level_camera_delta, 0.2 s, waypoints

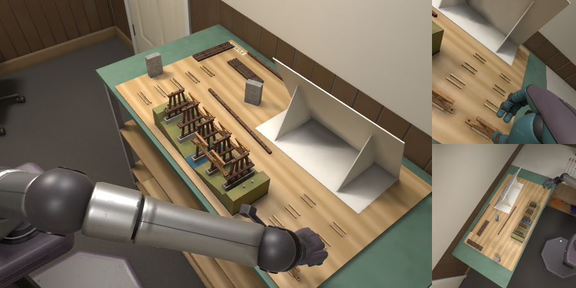R 180 779 349, 0 100 0, 82 0 58, 21, tips 15 29 124, 23 65 125, 6 64 126, -10 40 66, -21 39 59. Base. Camera 861, 0 74 67, 100 0 0

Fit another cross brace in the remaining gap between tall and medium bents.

R500503501t500500500i499499500m499500500r500500500l500500500 B500500500
